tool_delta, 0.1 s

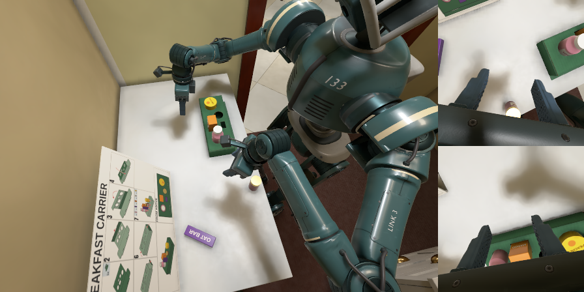R -134 612 537, -11 99 -11, -7 10 99, 58. L 47 578 273, -38 91 19, 42 -2 91, 62. Base. Camera 791, 1 86 50, 100 -1 0

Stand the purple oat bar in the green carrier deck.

R510471476499496510500 L471464486503500495500 B500500500
